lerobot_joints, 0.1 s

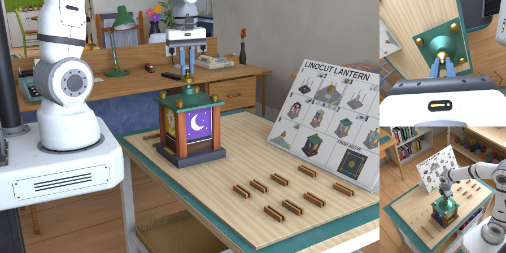R joints -20 7 124 0 50 119, 428 130 1101, 0 0 -100, -99 16 0, 14. Torso joints 572. Base. Camera -30 -1060 1368, 34 88 -33, 93 -37 -3
{"j1.pos": -19.5, "j2.pos": 6.7, "j3.pos": 123.7, "j4.pos": -0.2, "j5.pos": 49.6, "j6.pos": 118.9, "grip.pos": 13, "t1.pos": 572.1, "forward.pos": 0.0, "left.pos": 0.0, "turn_left.pos": 0.0}

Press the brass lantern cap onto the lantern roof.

{"j1.pos": -19.5, "j2.pos": 7.4, "j3.pos": 124.0, "j4.pos": -0.3, "j5.pos": 48.5, "j6.pos": 118.9, "grip.pos": 7, "t1.pos": 572.1, "forward.pos": 0.0, "left.pos": 0.0, "turn_left.pos": 0.0}
